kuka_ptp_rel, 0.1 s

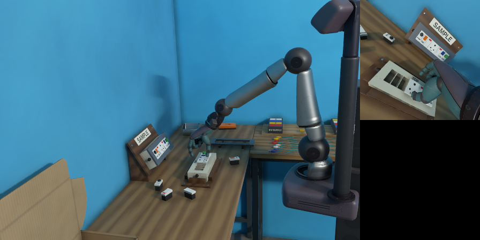R joints -8 11 -2 112 16 21 -22, 524 82 887, -1 1 -100, 97 25 -1, 34, tips 15 13 124, 15 81 125, 6 43 67, -10 42 59, -21 40 53. Torso joints 528. Base. Camera -152 1365 1465, 49 -83 -28, -87 -49 -7

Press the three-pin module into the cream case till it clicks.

PTP_REL {A1 -1.13, A2 1.03, A3 -0.87, A4 -0.87, A5 -1.35, A6 -0.54, A7 1.67}
GRIP(34.5)
SET_middle({middle_x 0.0, middle_y 1.1, middle_z 0.9})
SET_little({little_x 0.5, little_y -1.4, little_z 0.5})
